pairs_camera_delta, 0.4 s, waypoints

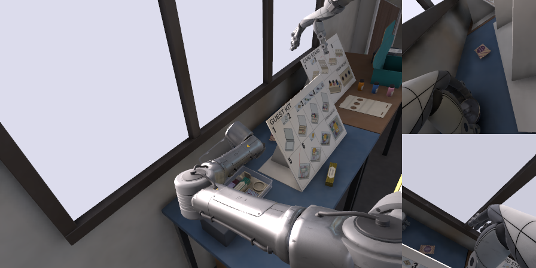R 392 -311 935, 15 80 58, -64 -37 67, 104, tips 9 -10 133, 25 112 135, 7 113 135, -11 113 131. L 194 100 1110, 9 79 60, -26 60 -75, 39, tips 14 -22 134, 26 -76 135, 7 -78 135, -11 -44 66. Base. Camera 780, -15 -80 -59

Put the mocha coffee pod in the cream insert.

R: position x=+0 y=+0 z=+0 rotation rx=+0.1 ry=+0.0 rz=+0.0 | L: position x=-3 y=-13 z=-10 grip=-2 thumb thumb_x=+0 thumb_y=-1 thumb_z=+0 index index_x=+0 index_y=+1 index_z=+0 middle middle_x=+0 middle_y=+1 middle_z=-1 ring ring_x=+0 ring_y=+0 ring_z=+3
